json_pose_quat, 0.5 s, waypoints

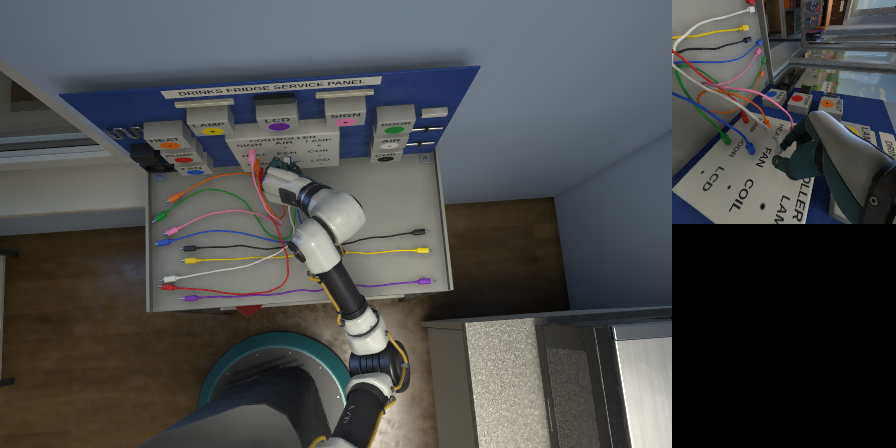R 554 -292 224, 73 -23 -65, 22 97 -9, 1, tips 18 36 125, 16 59 125, 7 45 62, -10 43 55, -22 42 50. Base. Camera 236 -290 1270, 17 -6 -98, -32 -95 0
{"arm": {"position": [0.554, -0.292, 0.224], "rotation": [0.411, 0.081, 0.904, -0.089], "gripper": 0.001, "thumb": [0.018, 0.036, 0.125], "index": [0.016, 0.059, 0.125], "middle": [0.007, 0.045, 0.062], "ring": [-0.010, 0.043, 0.055], "little": [-0.022, 0.042, 0.050]}, "base": [0.000, 0.000, 0.000]}

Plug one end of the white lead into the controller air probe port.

{"arm": {"position": [0.560, -0.294, 0.222], "rotation": [0.423, 0.069, 0.899, -0.086], "gripper": 0.000, "thumb": [0.018, 0.047, 0.121], "index": [0.017, 0.049, 0.122], "middle": [0.007, 0.045, 0.063]}}
